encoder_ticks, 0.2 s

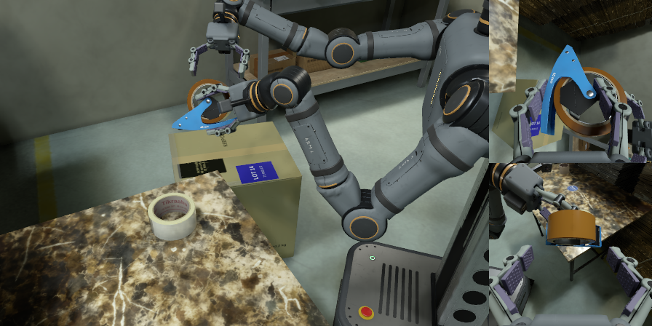R joints 74 -12 40 61 -102 112, 626 97 226, -17 86 -47, 98 18 -2, 106. L joints 26 8 125 16 -90 -106, 607 199 177, 85 -16 -51, 43 -35 83, 70. Torso joints 510. Camera 267 949 651, 26 -76 -60, -95 -32 0
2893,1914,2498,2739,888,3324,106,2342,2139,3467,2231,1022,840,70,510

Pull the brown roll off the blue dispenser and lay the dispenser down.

2879,1900,2510,2728,898,3322,106,2341,2140,3468,2233,1023,842,61,510
